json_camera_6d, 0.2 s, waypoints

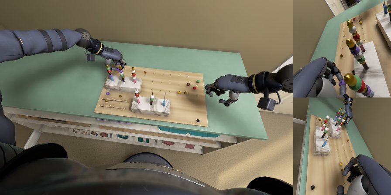R 269 7 511, -4 55 83, -73 -58 35, 13, tips 17 27 106, 17 67 108, 7 44 74, -10 41 66, -21 39 60. L -156 -151 703, 2 56 83, -95 26 -15, 4, tips 18 -33 106, 18 -59 109, 6 -44 66, -10 -40 58, -21 -39 53. Base. Head 8 60. Camera 607, 0 -50 -86
{"right": {"position": [0.269, 0.007, 0.511], "rotation": [-0.679, 0.596, -0.429, -0.733, -0.585, 0.348], "gripper": 0.013, "thumb": [0.017, 0.027, 0.106], "index": [0.017, 0.067, 0.108], "middle": [0.007, 0.044, 0.074], "ring": [-0.010, 0.041, 0.066], "little": [-0.021, 0.039, 0.060]}, "left": {"position": [-0.156, -0.151, 0.703], "rotation": [0.296, 0.790, -0.537, -0.955, 0.257, -0.149], "gripper": 0.004, "thumb": [0.018, -0.033, 0.106], "index": [0.018, -0.059, 0.109], "middle": [0.006, -0.044, 0.066], "ring": [-0.010, -0.040, 0.058], "little": [-0.021, -0.039, 0.053]}, "base": [0.000, 0.000, 0.000], "head": [0.143, 1.044]}

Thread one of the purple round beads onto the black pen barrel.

{"right": {"position": [0.268, 0.006, 0.510], "rotation": [-0.679, 0.596, -0.428, -0.733, -0.586, 0.347], "gripper": 0.014, "thumb": [0.017, 0.027, 0.106], "index": [0.017, 0.067, 0.108], "middle": [0.007, 0.044, 0.074], "ring": [-0.010, 0.041, 0.066], "little": [-0.021, 0.039, 0.060]}, "left": {"position": [-0.146, -0.166, 0.654], "rotation": [0.297, 0.790, -0.536, -0.955, 0.257, -0.149], "gripper": 0.000, "thumb": [0.018, -0.037, 0.104], "index": [0.019, -0.052, 0.105], "middle": [0.006, -0.044, 0.063], "ring": [-0.010, -0.041, 0.057], "little": [-0.021, -0.040, 0.052]}, "base": [0.000, 0.000, 0.000], "head": [0.143, 1.044]}
